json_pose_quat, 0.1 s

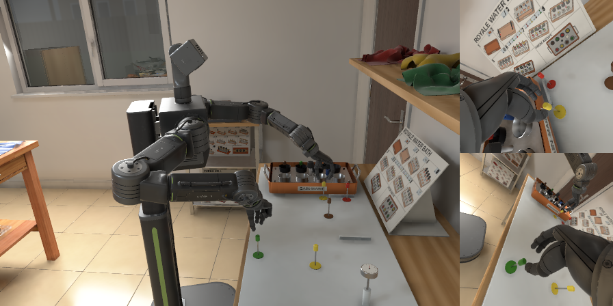R 238 -391 127, 0 0 -100, 60 80 0, 29, tips 12 19 105, 20 60 105, 5 60 105, -8 34 55, -18 33 50. L 583 -82 110, 0 0 -100, -99 11 0, 27, tips 12 -19 105, 20 -59 105, 6 -59 106, -8 -34 55, -18 -33 50. Base. Camera 61 -1298 709, 11 93 -35, 99 -14 -6
{"right": {"position": [0.238, -0.391, 0.127], "rotation": [0.001, -0.314, -0.949, -0.001], "gripper": 0.029, "thumb": [0.012, 0.019, 0.105], "index": [0.020, 0.060, 0.105], "middle": [0.005, 0.060, 0.105], "ring": [-0.008, 0.034, 0.055], "little": [-0.018, 0.033, 0.050]}, "left": {"position": [0.583, -0.082, 0.110], "rotation": [0.000, 0.666, -0.746, -0.003], "gripper": 0.027, "thumb": [0.012, -0.019, 0.105], "index": [0.020, -0.059, 0.105], "middle": [0.006, -0.059, 0.106], "ring": [-0.008, -0.034, 0.055], "little": [-0.018, -0.033, 0.050]}, "base": [0.000, 0.000, 0.000]}

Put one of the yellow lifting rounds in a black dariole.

{"right": {"gripper": 0.028, "thumb": [0.013, 0.019, 0.105], "little": [-0.018, 0.033, 0.049]}, "left": {"position": [0.583, -0.082, 0.085], "rotation": [-0.003, 0.666, -0.746, -0.002], "gripper": 0.016, "thumb": [0.012, -0.026, 0.105], "index": [0.020, -0.054, 0.105], "middle": [0.006, -0.053, 0.106]}, "base": [0.000, 0.000, -0.001]}
